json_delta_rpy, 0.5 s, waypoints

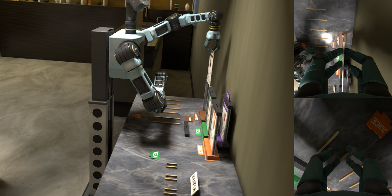R 230 80 66, 0 0 -100, -74 68 0, 14, tips 18 -15 131, 19 15 131, -19 15 131, -19 -15 132. L 529 229 428, 0 5 -100, 100 5 1, 0, tips 19 8 129, 19 -7 129, -19 -7 129, -19 7 129. Base. Camera 326 -1701 782, -9 94 -34, 99 11 5

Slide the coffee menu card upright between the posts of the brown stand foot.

{"right": {"position": {"x": 0.1, "y": -0.3, "z": -0.1}, "thumb": {"thumb_x": 0.0, "thumb_y": 0.6, "thumb_z": -0.2}, "index": {"index_x": 0.0, "index_y": 0.6, "index_z": -0.1}, "middle": {"middle_x": 0.0, "middle_y": 0.4, "middle_z": -0.2}, "ring": {"ring_x": 0.0, "ring_y": -0.2, "ring_z": -0.1}}, "left": {"position": {"x": 0.6, "y": -9.5, "z": -9.7}, "rotation": {"roll": 2.3, "pitch": 0.0, "yaw": 0.1}, "thumb": {"thumb_x": 0.0, "thumb_y": -5.5, "thumb_z": -2.5}, "index": {"index_x": 0.0, "index_y": 7.8, "index_z": -3.6}, "middle": {"middle_x": 0.0, "middle_y": 10.5, "middle_z": -4.3}, "ring": {"ring_x": 0.0, "ring_y": -9.7, "ring_z": -4.2}}, "base": {"forward": 0.0, "left": 0.1, "turn_left": 0.0}}
